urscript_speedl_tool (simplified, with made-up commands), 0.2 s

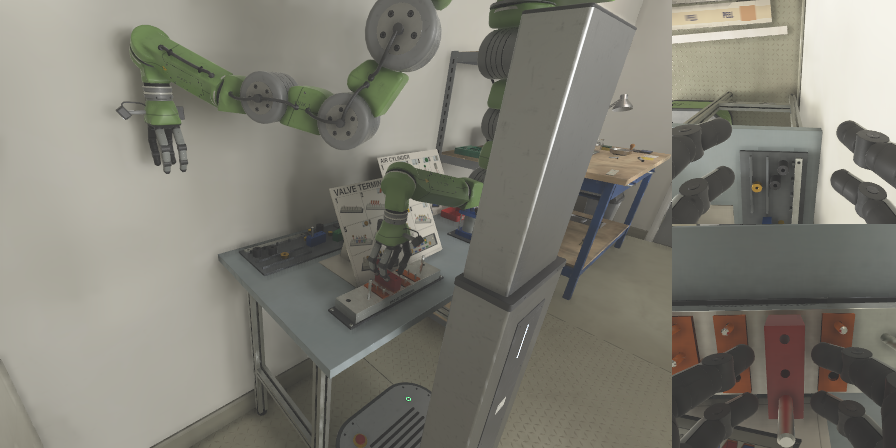R 164 469 773, 0 100 0, -77 0 -64, 36, tips 18 -26 146, 18 26 146, -18 26 147, -18 -26 146. L -407 207 816, 0 100 0, -64 0 77, 68, tips 19 42 147, 18 -42 146, -18 -42 147, -18 41 146. Base. Camera 551, 2 40 92, 100 -4 0

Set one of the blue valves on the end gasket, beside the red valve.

right: speedl(in_tool([-0.077, -0.040, -0.195, 0.00, 0.00, -0.38]), a=5)
right: rq_move(127)
right: set_thumb([0.000, -0.056, 0.000])
right: set_index([0.000, 0.054, 0.000])
right: set_middle([0.000, 0.054, 0.000])
right: set_ring([0.000, -0.054, 0.000])
left: speedl(in_tool([0.000, 0.000, 0.000, 0.00, 0.00, 0.00]), a=5)
left: rq_move(118)
left: set_thumb([0.000, 0.000, 0.000])
left: set_index([0.000, 0.000, 0.000])
left: set_middle([0.000, 0.000, 0.000])
left: set_ring([0.000, 0.000, 0.000])
set_base([0.000, 0.000, 0.00])
